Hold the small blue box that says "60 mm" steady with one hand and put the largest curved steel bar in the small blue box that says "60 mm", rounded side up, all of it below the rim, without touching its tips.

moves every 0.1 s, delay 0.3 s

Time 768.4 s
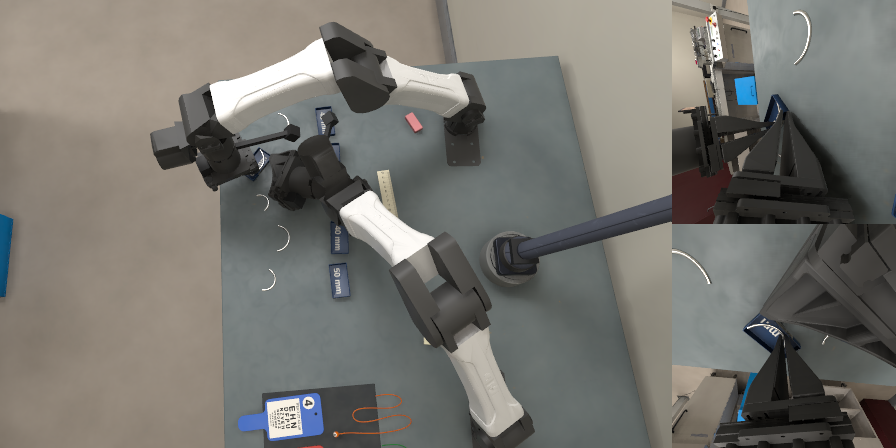C574 R459728340503600496547495412006 L468722349418549531544587479006

R500491500500500500500
R500489500
R500485501 L502502498
R499480503500500502500 L504496497
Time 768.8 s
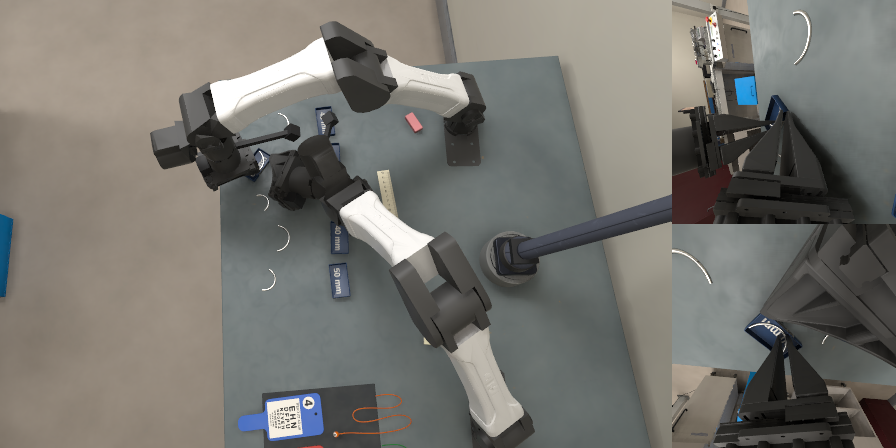C574 R459726340503600496547495412008 L468722349418549531544587479006

R497472506499500505532 L508489494
R495465511499500507500 L514483491
R495466514499500507500 L521476488500499500535
R497476511499499505500 L528470483
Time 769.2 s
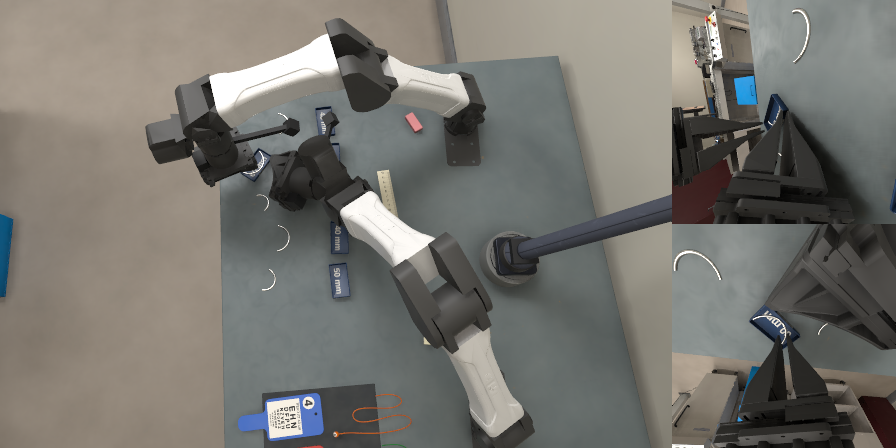C574 R458718342500600495546496412023 L470720348419550530545587478006

R498487507 L527471483
L520480487
L511490492
R501498501500500500500
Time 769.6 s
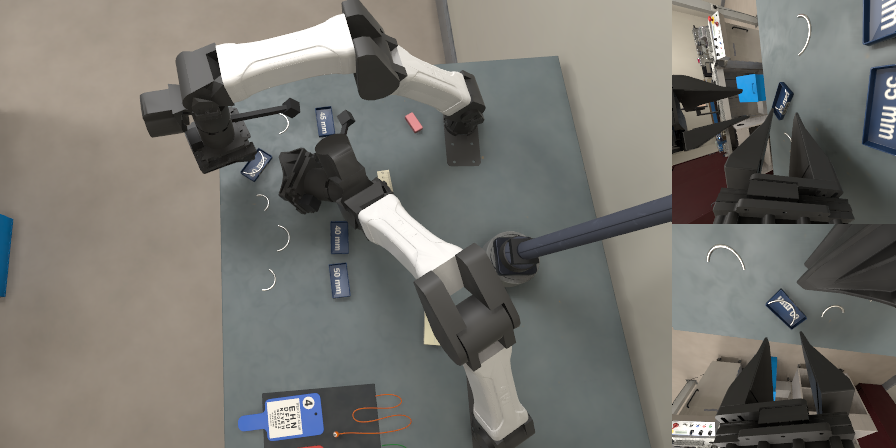C574 R457710345494600494547498412040 L480710343419550530545587478041

hold
R501499500
hold
hold
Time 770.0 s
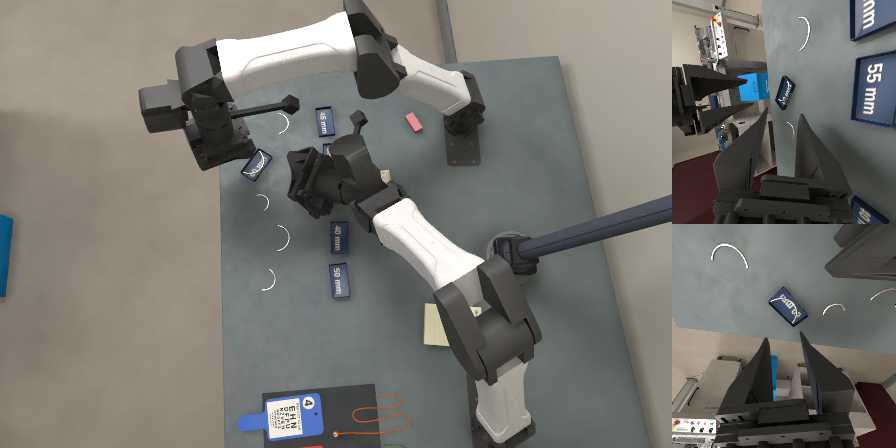C574 R457710345494600494547498412040 L481709342419550530545587478041

hold
hold
hold
hold
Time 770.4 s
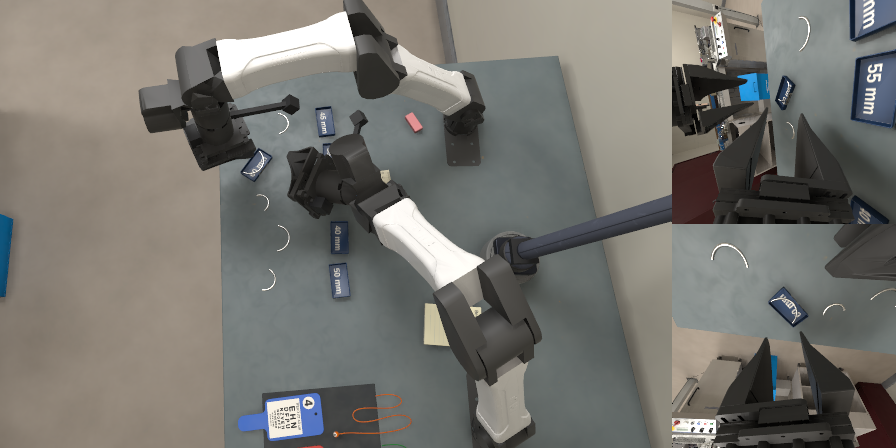C574 R457710345494600494547498412040 L481709342419550530545587478041

hold
hold
hold
hold
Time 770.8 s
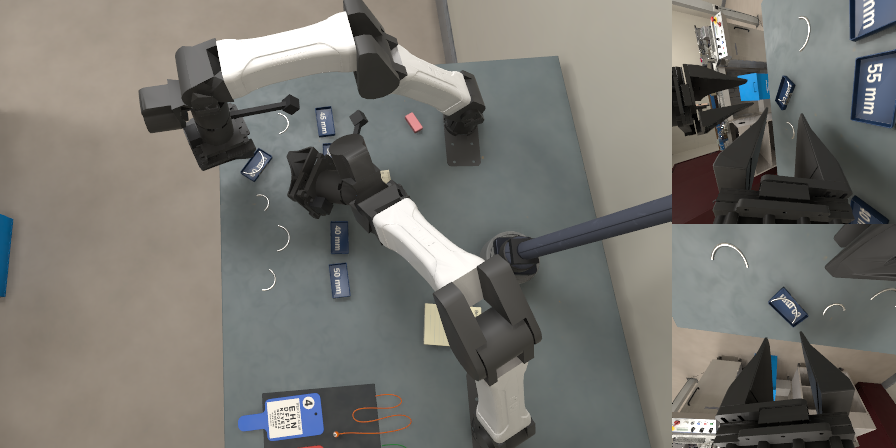C574 R457710345494600494547498412040 L481709342419550530545587478041

done
